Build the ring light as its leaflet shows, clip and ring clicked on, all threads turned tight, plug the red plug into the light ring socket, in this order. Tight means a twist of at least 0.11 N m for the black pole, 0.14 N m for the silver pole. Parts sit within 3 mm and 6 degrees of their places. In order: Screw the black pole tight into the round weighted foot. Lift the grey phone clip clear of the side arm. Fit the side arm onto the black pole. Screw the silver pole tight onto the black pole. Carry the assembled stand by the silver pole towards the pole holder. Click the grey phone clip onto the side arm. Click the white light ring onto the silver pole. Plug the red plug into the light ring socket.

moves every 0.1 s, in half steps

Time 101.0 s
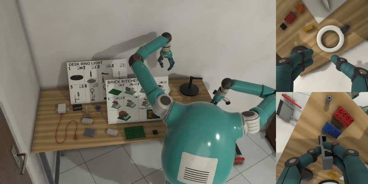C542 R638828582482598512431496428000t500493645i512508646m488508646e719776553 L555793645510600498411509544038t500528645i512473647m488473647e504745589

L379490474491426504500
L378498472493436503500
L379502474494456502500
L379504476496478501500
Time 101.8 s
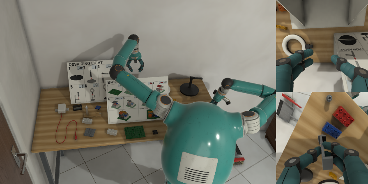C542 R638828582482598512431497428000t500493645i512508646m488508646e719776553 L502793633509600497401509494038t500528645i512473647m488473647e478748564

L379506474500498504500
L379506476501498504500
L379506476501496504500
L379506476502496506500
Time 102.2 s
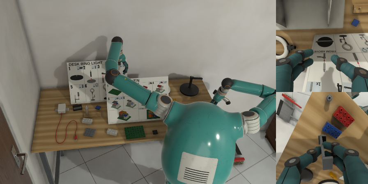C542 R638828582482598512431497428000t500493645i512508646m488508646e719776553 L475795627507600498401507492038t500528645i512473647m488473647e473749556

L379506476500496506500
L381506475500494506500
L382510471501494504500
L384516461501496504500
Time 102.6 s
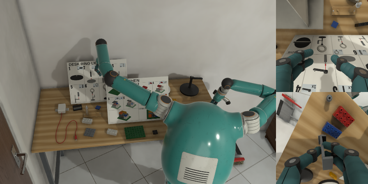C542 R638828582482598512431497428000t500493645i512508646m488508646e719776553 L448796621504600499401504488038t500528645i512473647m488473647e472750554

L391532439502496506500
L406546416502496506500e479506440
L427560389501496504500e472508404
L454574374501496504500
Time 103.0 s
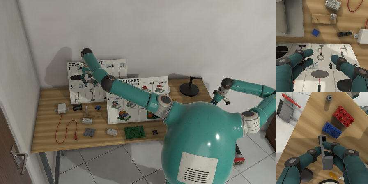C542 R638828582482598512431496428000t500493645i512508646m488508646e719776554 L427806603501600500401501485038t500528645i512473647m488473647e468751541

L472582371
L485582388
L492568435
L498548479
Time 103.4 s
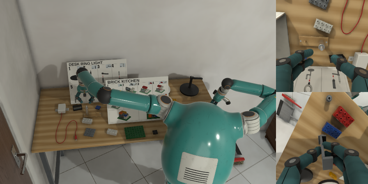C542 R638828582482598512431497428000t500493645i512508646m488508646e719776553 L423824580500600500401500484038t500528645i512473647m488473647e466752520

L502524499
L501506502
hold
hold
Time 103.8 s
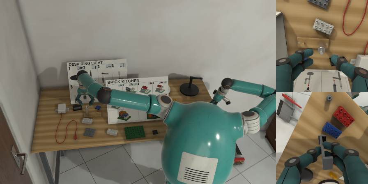C542 R638828582482598512431497428000t500493645i512508646m488508646e719776553 L423827580500600500401500484038t500528645i512473647m488473647e466753521

L500512496t500495500i500505500m500505500
L500522494t500494499i500506499m500505499
L500528494t500497500i500504500m500503500
L500530496t500494498i500506498m500506498
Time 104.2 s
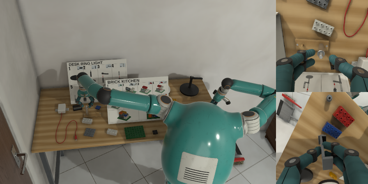C542 R638828582482598512431497428000t500493645i512508646m488508646e719776553 L423831578500600500401500484029t500524645i512478646m488477646e466753521

L501526497t500486496i500511497m500512497e497510503
L500520500t500497499i500503499m500503499e498510501
L499516498t500504501i500496501m500497501
L500510500t500508503
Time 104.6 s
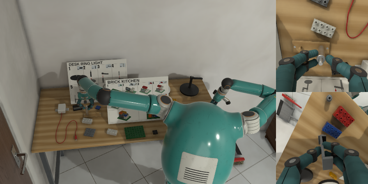C542 R638827582482598512431497428000t500493645i512508646m488508646e719776553 L424836578500600500401500484018t500518643i512483645m488483645e466755521

L500506500
Lm500498501
hold
Lt500496500i500503500m500503500
Lt500495500i500504500m500505500
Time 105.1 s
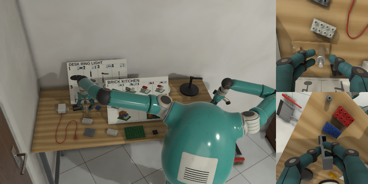C542 R638828582482598512431497428000t500493645i512508646m488508646e719776553 L424836578500600500401500484027t500523646i512478646m488479647e466755521

L500498500t500495500m500505500
Lt500495500i500504500m500505500
Lt500495500i500504500m500505500
Lt500495500i500504500m500505500
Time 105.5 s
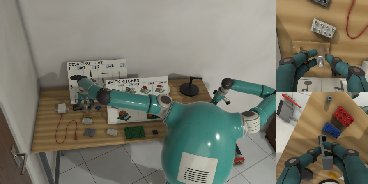C542 R638828582482598512431497428000t500493645i512508646m488508646e719776553 L424836578500600500401500484015t500516646i512483646m488485647e466755521

Lt500495500i500504500m500505500
Lt500500499i500504501m500500499
Lt500500499i500504500m500500499
Lt500494498i500503499m500505499
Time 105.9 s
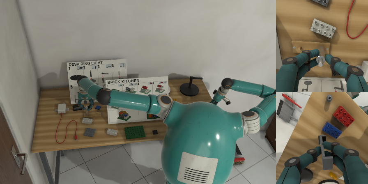C542 R638828582482598512431497428000t500493645i512508646m488508646e719776553 L424836578500600500401500484012t500515646i512487647m488486646e466755521

Lt500483494i500508496m500512496
Lt500479490i500512494m500516494
Lt500481491i500513494
Lm500516493
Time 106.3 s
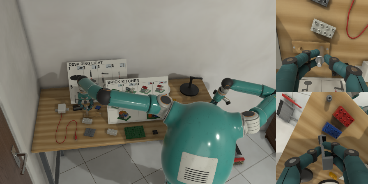C542 R638828582482598512431497428000t500493645i512508646m488508646e719776553 L424836578500600500401500484008t500512645i512487646m488487647e466755521

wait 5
L500498500
L500494500
L500486500
L500480500
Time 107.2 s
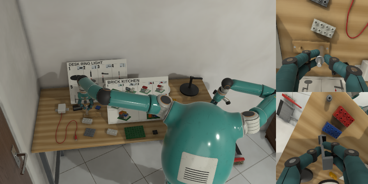C542 R638828582482598512431497428000t500493645i512508646m488508646e719776553 L424835578500600500401500484007t500512645i512487646m488487647e466755521

L500476500
L500474500
L499482498
L500494500
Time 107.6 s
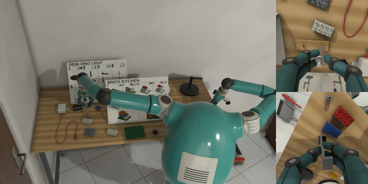C542 R638828582482598512431497428000t500493645i512508646m488508646e719776553 L424830578500600500401500484007t500512645i512487646m488487647e466754520

hold
hold
L500482500
L499460503
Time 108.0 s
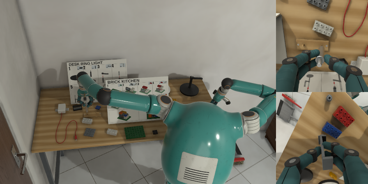C542 R638828582482598512431497428000t500493645i512508646m488508646e719776553 L423827578500600500401500484007t500512645i512487646m488487647e466753519

L498438511
L499424526
L502418551i500515494m500517493
L506420573497498499500t500480490i500517492m500519492
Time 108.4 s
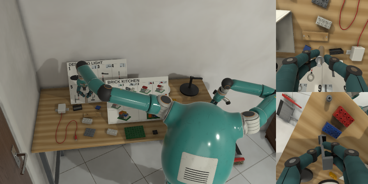C542 R638828582482598512431497428000t500493645i512508646m488508646e719776553 L423810586500600500401500484007t500512645i512487646m488487647e467751524

L516430586497488499500t500477488i500519491m500521490
L525440593500478500500t500476487m500522490
L539450594501468502500i500519491
L554458591499460503500
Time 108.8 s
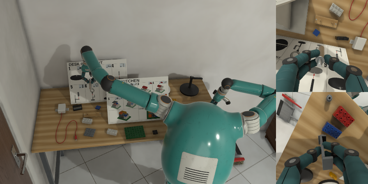C542 R638828582483598512431497428000t500493645i512508646m488508646e719776554 L430797607500600500406500465007t500511645i512488646m488487646e469750543

L570466582498456501500t500479489i500517492m500520491
L583472575500454500500t500484492i500513494m500516493
L591478564501450502500t500481491i500515493m500518493
L599484552501446502500t500479489i500517492m500519491
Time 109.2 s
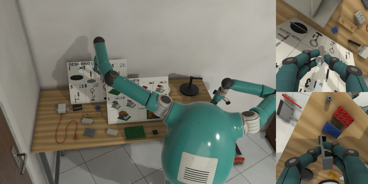C542 R638828582483598512431497428000t500493645i512508646m488508646e719776554 L446792621500600499422499438007t500512645i512488646m488487647e473750554

L606490543500442500500t500476487i500519491m500521490
L609492533500440500500
L613494525502438499500
L612496519502434499500
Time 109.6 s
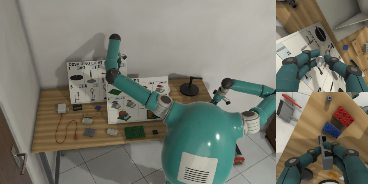C542 R638828582482598512431497428000t500493645i512508646m488508646e719776554 L470790629499600500457499410007t500512645i512488646m488487647e474749558

L613498514500434500500
L615498514500434500500e516492526
L613498516499432498500e521492533
L614496518501432497500e526492539
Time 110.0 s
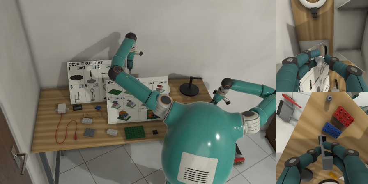C542 R638828582482598512431497428000t500493645i512508646m488508646e719776553 L498789633500600499512499401007t500512645i512488646m488487647e478748564

L614500518500432500500e532492544
L612498519500432500500
L613500521500432500500
L614500523502434499500
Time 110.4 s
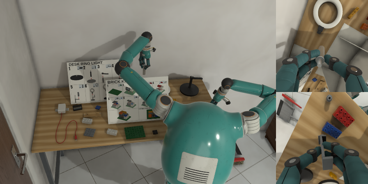C542 R638828582483598512431497428000t500493645i512508646m488508646e719776554 L524789638500600499559499419007t500512645i512488646m488487647e486747575

L612504523502436499500
L612506523500438500500
L613508525500440500500e569490551
L613508525500444500500
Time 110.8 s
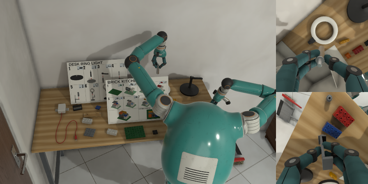C542 R638828582483598512431497428000t500493645i512508646m488508646e719776553 L549790644500600499589500454007t500512645i512488646m488487647e500745587

L612508523502448499500
L614508523502450499500
L614500523500454500500
L613496521500458500500e600492532
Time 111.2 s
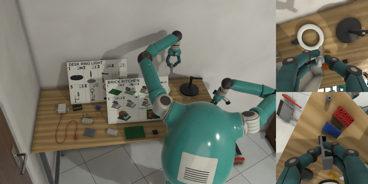C542 R638828582483598512431497428000t500493645i512508646m488508646e719776553 L574791649500600499599500489007t500512645i512488646m488487647e520745597

L612492519500462500500t500482492i500515493m500518493e605490522
L612486517502468499500t500484493i500514494m500516493
L611484515502482499500
L604488514t500481491i500515493m500518492
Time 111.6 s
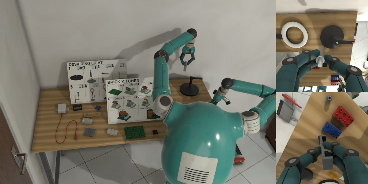C542 R638828582483598512431497428000t500493645i512508646m488508646e719776554 L598788653501600499600499508007t500512645i512488646m488487647e545744601

L588506511t500482491m500517492
L567522508m500517493
L543530505t500483492i500513494m500516493
L523528504500500500500
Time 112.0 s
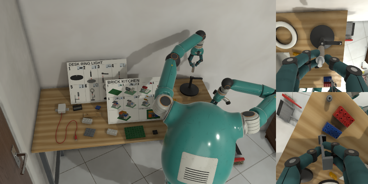C542 R638828582482598512431497428000t500493645i512508646m488508646e719776554 L611792655500600499600500507007t500512645i512488646m488487647e563748600

L510518503
hold
hold
hold
L498508501501500502500
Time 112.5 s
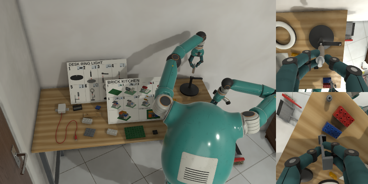C542 R638828582482598512431497428000t500493645i512508646m488508646e719776553 L612794655500600499600500508007t500512645i512488646m488487647e565749600

L499518503
L501522502499500503500
L500522500
L500518500
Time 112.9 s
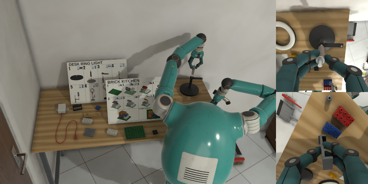C542 R638828582482598512431497428000t500493645i512508646m488508646e719776553 L612798656499600499600501507007t500512645i512488646m488487647e565751600

L500512500
hold
hold
hold
L498502501
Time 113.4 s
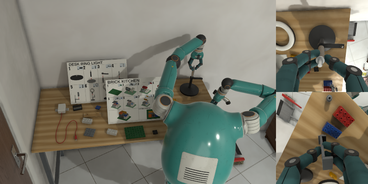C542 R638828582482598512431497428000t500493645i512508646m488508646e719776553 L612800656499600499600501507007t500512645i512488646m488487647e564752601

L498504501
L500506500498500501500
L500508500
L500508500
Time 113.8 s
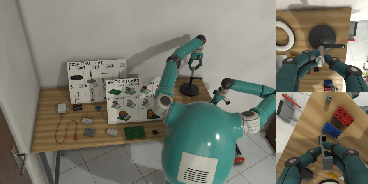C542 R638828582482598512431497428000t500493645i512508646m488508646e719776553 L612801656498600498600502507007t500512645i512488646m488487647e565753601

L500508500
L500508500
L500510500
L500510500
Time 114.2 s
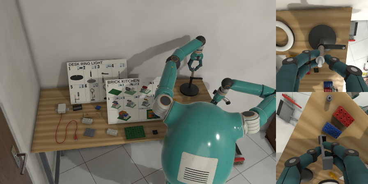C542 R638828582482598512431497428000t500493645i512508646m488508646e719776553 L612803656498600498600502507007t500512645i512488646m488487647e564754601

L500510500
L500500500t500480491i500516493m500518492
Lt500479490i500517492m500520491
Lt500479489
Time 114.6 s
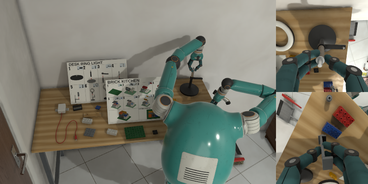C542 R638828582482598512431497428000t500493645i512508646m488508646e719776553 L612803656498600498600502507007t500512645i512488646m488488646e564754601

hold
hold
hold
L499502498500546500500t500480490i500516492m500519491
L499502498500592500500t500484493i500513494m500516493
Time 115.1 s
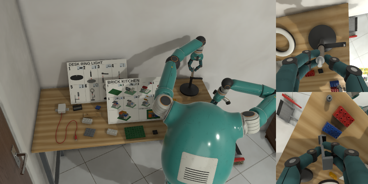C542 R638828582482598512431497428000t500493645i512508646m488508646e719776553 L612803655498600499599502484007t500512645i512488645m488488646e564754601

L499502496500608500500
L499502498500608500500t500481491i500515493m500518492
L497502499499608498500t500479489i500517492m500520491e489498504
L497502499499608498500t500476488i500519491m500522490
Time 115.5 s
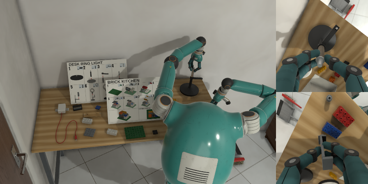C542 R638828582482598512431497428000t500493645i512508646m488508646e719776553 L611803655498600501555502417007t500512645i512488645m488488646e562754602

L497502499500608500500
L497502499500608500500
L496502501500608500500e488498502
L496502501498608501500
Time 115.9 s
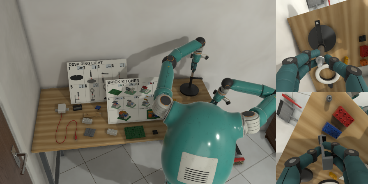C542 R638827582482598512431497428000t500493645i512508646m488508646e719776553 L611803655498600503476502403007t500512645i512488645m488488646e558755603

L498502501498608501500
L499502503499610498500
L499502503499610498500e490502502
L499502503500608500500
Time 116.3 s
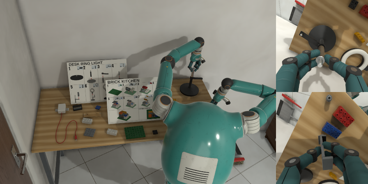C542 R638828582482598512431497428000t500493645i512508646m488508646e719776553 L610803655501600503412502452007t500512645i512488645m488488646e556755603

L500502504500608500500
L500502504498608501500
L501502504498608501500e506502498
L501502504499610498500
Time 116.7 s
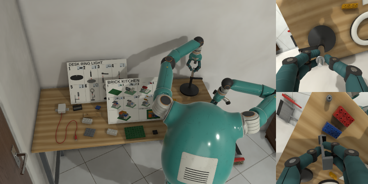C542 R638828582482598512431497428000t500493645i512508646m488508646e719776553 L610803656502600502405501531007t500512645i512488645m488488646e557756603

L501502504499610498500
L503502503500608500500
L504502500500608500500
L503502501500608500500e512496498
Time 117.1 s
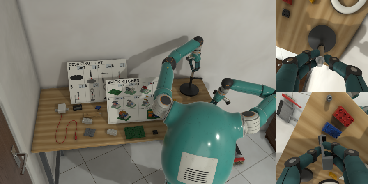C542 R638828582482598512431497428000t500493645i512508646m488508646e719776553 L611803656502600500459501591007t500512645i512488645m488488646e558758603

L504502500500608500500
L504502500500608500500
L504498500498610501500
L504496499498602501500
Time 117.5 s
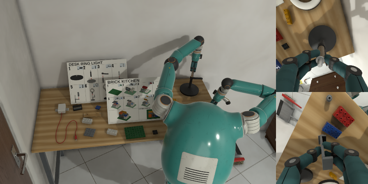C542 R638828582482598512431497428000t500493645i512508646m488508646e719776553 L611803656501600498539502592007t500512645i512488646m488488647e562758603

L502496499500562500500
L500496500500522500500
Rt500525486i500475486
hold
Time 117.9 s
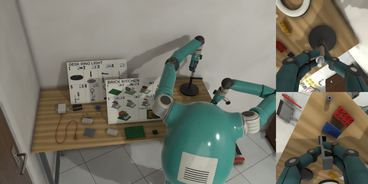C542 R638828582482598512431497428000t500493645i512508646m488508646e719776553 L611803656500600498555502584007t500512645i512488646m488488647e563758602

Lt500482491i500514493m500517492
L500498500t500494498i500505498m500506498
Lt500501500i500499500m500499500
L499500498t500502500i500498500m500498500
L499502498500492500500t500503500i500497500m500497500
L500502500502454499500t500504500i500496500m500496500
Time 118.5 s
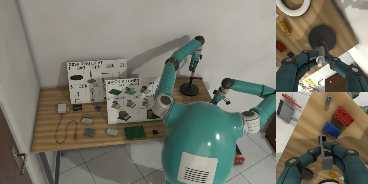C542 R638828582482598512431497428000t500492645i512508646m488508646e719776553 L611803656500600498554502584012t500514646i512486646m488485647e563758602

L498502501503414501500t500505499i500495500m500496499e488494502
L497500499501396502500i500494500
L497500499501392502500t500502500i500498501m500499500
L497500499501390502500i500500501
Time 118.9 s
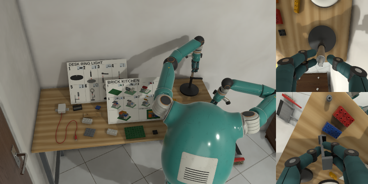C542 R638828582482598512431497428000t500492645i512508646m488508646e719776553 L611803656501600499493501600021t500519645i512480646m488482646e560757603

L497500499501390504500e497494499
L497500499501392502500
L499500498500392500500
L497502497500390500500
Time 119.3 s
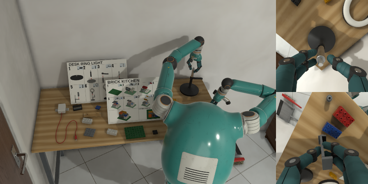C542 R638828582482598512431497428000t500492645i512508646m488508646e719776553 L611803656500600500416500554021t500519646i512481647m488482647e559757603

L499500496501392502500e496492500
L499500498501392502500
L501498497500392500500
L501500497500390500500
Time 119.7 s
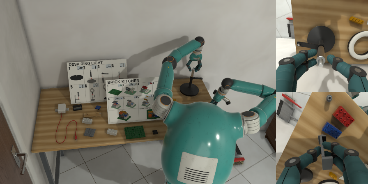C542 R638828582482598512431497428000t500492645i512508646m488508646e719776554 L610803655499600501401500485021t500519646i512481647m488482647e559756603

L501500497500390500500e497492497
L501502497500392500500
L502500499500392500500
L504502499500392500500
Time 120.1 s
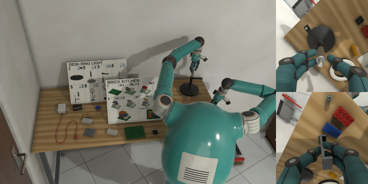C542 R638828582482598512431497428000t500492645i512508646m488508646e719776553 L611803655500600500444500417021t500519646i512481647m488482647e559755603

L504498499501390502500
L502500499501390502500e503490497
L503500501502392499500
L501498502502392499500
